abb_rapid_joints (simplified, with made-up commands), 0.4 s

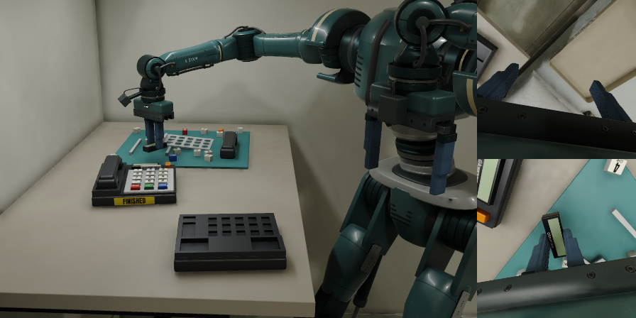R joints 64 80 -72 83 -93 83 -17, 411 -539 62, -1 0 -100, 33 -95 0, 23. L joints 123 66 -109 112 106 -96 45, 397 309 238, 0 0 -100, 0 100 0, 110. Torso joints 414. Base. Camera 980 802 497, -50 -80 -32, -85 53 1
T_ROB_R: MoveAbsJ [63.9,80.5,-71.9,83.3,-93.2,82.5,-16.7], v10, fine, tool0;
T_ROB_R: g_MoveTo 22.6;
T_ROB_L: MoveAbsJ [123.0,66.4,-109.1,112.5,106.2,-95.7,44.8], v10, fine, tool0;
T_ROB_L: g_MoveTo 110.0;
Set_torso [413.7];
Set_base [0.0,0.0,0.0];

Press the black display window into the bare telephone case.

T_ROB_R: MoveAbsJ [67.2,72.7,-71.2,93.0,-96.3,88.0,-8.3], v300, fine, tool0;
T_ROB_R: g_MoveTo 0.0;
T_ROB_L: MoveAbsJ [123.1,66.3,-109.1,112.4,106.3,-95.8,44.7], v10, fine, tool0;
